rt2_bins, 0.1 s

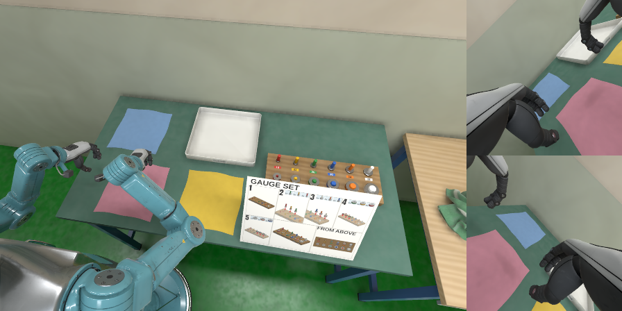R 452 -102 1032, 0 0 -100, 99 13 0, 40, tips 15 19 124, 21 74 125, 4 74 125. L 452 105 1033, 0 0 -100, -99 14 0, 40, tips 15 -20 124, 21 -74 126, 4 -74 125. Base. Camera 81 -500 1834, 51 9 -86, 15 -99 -2

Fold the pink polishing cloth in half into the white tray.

0 128 128 123 128 128 128 147 128 128 128 128 128 128 128 128 128 128 128 124 128 128 128 149 128 128 128 128 128 128 128 128 128 128 128 128
